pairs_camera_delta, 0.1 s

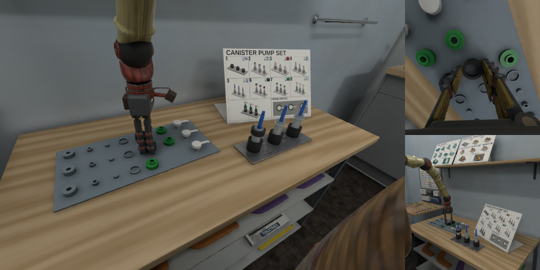R -173 26 585, -5 81 58, 8 58 -81, 43. Base. Camera 397, 6 -82 -57

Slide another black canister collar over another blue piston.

position x=+0 y=-7 z=-4 grip=-3 | base forward=+0 left=+0 turn_left=+0.0
